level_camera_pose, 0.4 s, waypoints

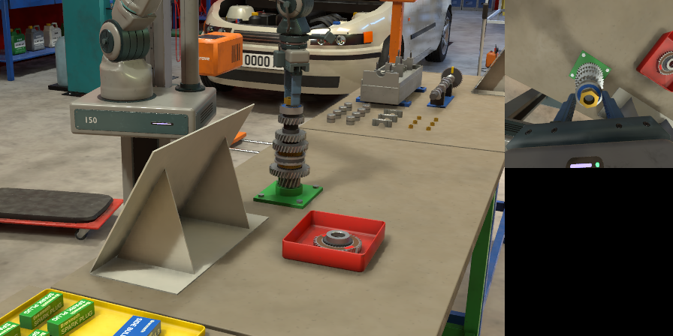R 100 370 1718, 0 100 1, 22 1 -98, 49. Base. Camera 1420, 0 30 95, 100 -1 0
R525592680500600501522501402049 B500500500

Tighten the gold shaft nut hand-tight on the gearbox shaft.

R525592680500600501588501453049
